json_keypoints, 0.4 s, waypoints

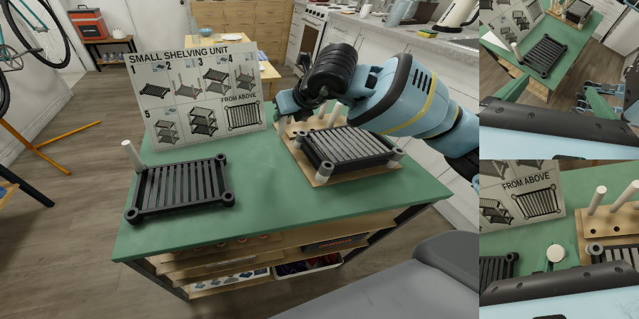R 617 -275 142, 60 4 -80, 6 -100 0, 21. L 399 274 269, 22 -72 -66, -96 -29 -1, 110. Base. Head -17 46. Camera 214 -24 437, 66 -20 -72, -29 -96 0
{"right": {"points": [544.7, -279.2, 237.4, 615.8, -254.3, 141.9, 618.4, -294.9, 141.9]}, "left": {"points": [372.6, 360.4, 347.6, 336.7, 255.4, 268.2, 461.3, 292.6, 269.1]}, "base": [0.0, 0.0, 0.000], "head": [-0.299, 0.804]}

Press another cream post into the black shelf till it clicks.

{"right": {"points": [503.2, -156.0, 234.1, 568.6, -123.7, 138.3, 574.9, -142.8, 138.3]}, "left": {"points": [372.6, 360.6, 347.6, 336.7, 255.5, 268.3, 461.3, 292.7, 269.2]}, "base": [0.2, 0.2, 0.000]}
